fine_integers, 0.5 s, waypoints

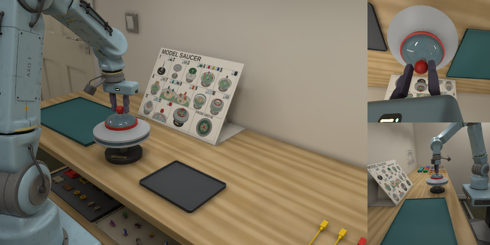R 438 152 170, 0 0 -100, -35 94 0, 32. Base. Camera -133 -666 552, 67 62 -41, 68 -74 0
43830,15164,16965,-5642,30861,-15,3221,0,0,0

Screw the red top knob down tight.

42935,14040,16942,-19960,24236,34,3221,1,3,0
